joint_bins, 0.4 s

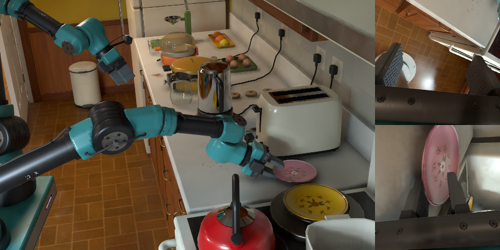R joints -17 68 50 91 -25 -11, 917 13 28, 89 -1 -46, 46 -2 89, 30. L joints -15 -9 134 -35 30 -114, 442 274 254, 54 -14 -83, 39 -83 39, 94. Camera 660 -1279 819, -1 90 -44, 100 -1 -5

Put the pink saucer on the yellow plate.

128 128 128 129 128 127 0 128 128 128 128 128 128 255
